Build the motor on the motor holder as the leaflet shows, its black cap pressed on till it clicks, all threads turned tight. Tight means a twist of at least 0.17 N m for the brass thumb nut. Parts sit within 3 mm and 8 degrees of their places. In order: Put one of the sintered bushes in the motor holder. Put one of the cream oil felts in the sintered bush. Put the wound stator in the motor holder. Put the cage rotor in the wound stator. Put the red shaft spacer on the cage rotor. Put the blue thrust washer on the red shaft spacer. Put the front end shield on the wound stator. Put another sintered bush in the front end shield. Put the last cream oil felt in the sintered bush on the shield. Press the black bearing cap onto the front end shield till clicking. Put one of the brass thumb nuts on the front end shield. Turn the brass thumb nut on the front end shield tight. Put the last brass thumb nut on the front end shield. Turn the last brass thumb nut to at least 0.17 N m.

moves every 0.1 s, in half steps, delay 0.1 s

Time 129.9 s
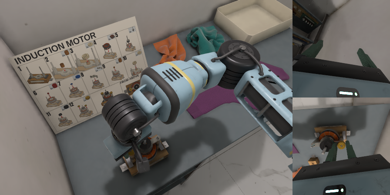C557 R493644295500600500429500429028e559594335 L543717152440576526467506406110e638636113

R500500500501390502500
R500500500501390502500
R500498500500390500500e501494502
R500500500500414500500
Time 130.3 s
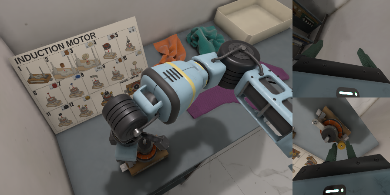C557 R493643295500600500503500400028e559594335 L543717152440576526467506406110e638636113

R500500500500458500500
hold
hold
R500500500500502500493
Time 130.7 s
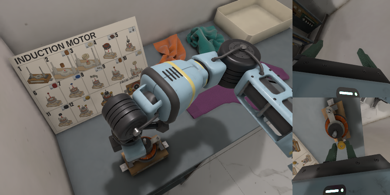C557 R493643295500600500541500409028e559593335 L543717152440576526467506406110e638636113

hold
hold
hold
hold
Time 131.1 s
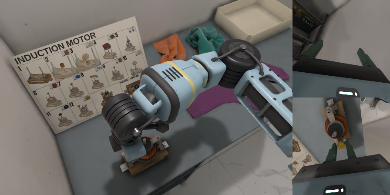C557 R493643295500600500540500408026e559593335 L543717152440576526467506406110e638636113

R498500501500500500495
R498500501500524500500
R498500501500568500500
R500500503500598500500
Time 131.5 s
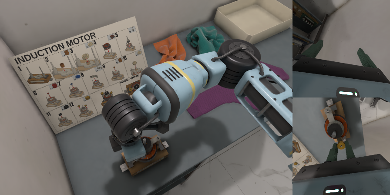C557 R493643295500600500534500406024e559593335 L543717152440576526467506406110e638636113

R500500503500608500500
R500500503500610500500e500496500
R500500503499612498500
R500500503499612498500
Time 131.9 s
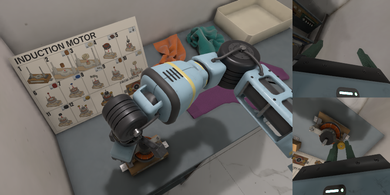C557 R493643295500600500460500408024e559594335 L543717152440576526467506406110e638636113

R500500503500610500500
R500500503500612500500e504496502
R500500503500612500500
R500500503500612500500
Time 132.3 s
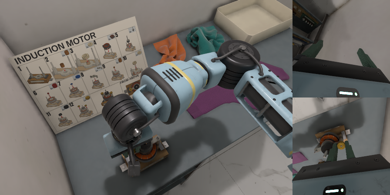C557 R493643294500600500403500476024e559593335 L543717152440576526467506406110e638636113

R500500503500610500500
R500500503499610498500
R500500503499612498500e500496500
R501500502500612497500
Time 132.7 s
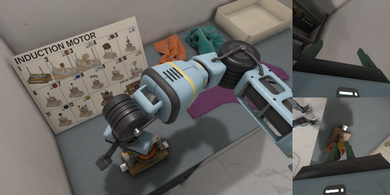C557 R493643295500600500411500545024e559594335 L543717152440576526467506406110e638636113

R501500502502610499500
R500500503500608500500
R500500503500610500500
R500500503499612498500e500496500
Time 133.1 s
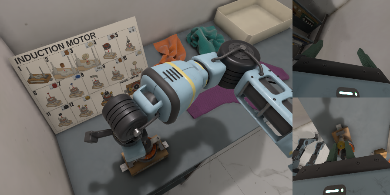C557 R493644295500600500472500596024e559594335 L543717152440576526467506406110e638636113

R500500503499610498500
R500500503499610498500
R500500503500610500500
R500500503500610500500
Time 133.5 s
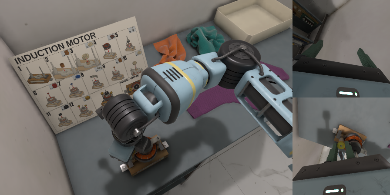C557 R493644295500600500551500586024e559594335 L543717152440576526467506406110e638636113

R500500503499610498500e500496500
R500500503499610498500
R500500503500608497500
R500500503502608499500
